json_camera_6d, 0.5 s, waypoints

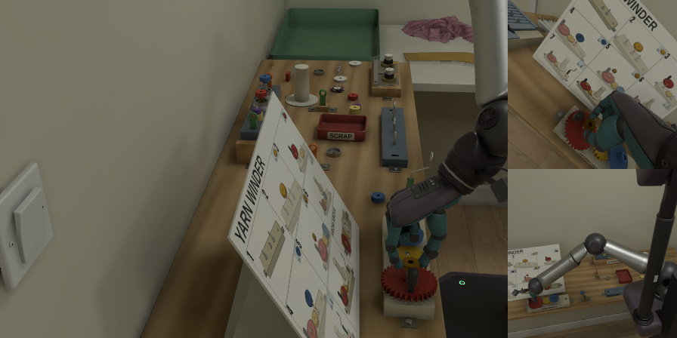R 234 137 984, 3 88 48, -100 3 0, 11, tips 14 29 124, 15 64 125, 7 45 63, -10 43 56, -22 42 51. Base. Camera 673, -3 -88 -48
{"arm": {"position": [0.234, 0.137, 0.984], "rotation": [0.014, 0.475, -0.880, -0.999, 0.033, 0.002], "gripper": 0.011, "thumb": [0.014, 0.029, 0.124], "index": [0.015, 0.064, 0.125], "middle": [0.007, 0.045, 0.063], "ring": [-0.010, 0.043, 0.056], "little": [-0.022, 0.042, 0.051]}, "base": [0.000, 0.000, 0.000]}

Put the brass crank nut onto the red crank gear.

{"arm": {"position": [0.235, 0.146, 0.989], "rotation": [0.010, 0.481, -0.877, -0.999, 0.035, 0.008], "gripper": 0.000, "thumb": [0.014, 0.037, 0.121], "index": [0.016, 0.055, 0.123], "middle": [0.007, 0.045, 0.063], "ring": [-0.010, 0.043, 0.056], "little": [-0.021, 0.040, 0.053]}, "base": [0.000, 0.000, -0.001]}
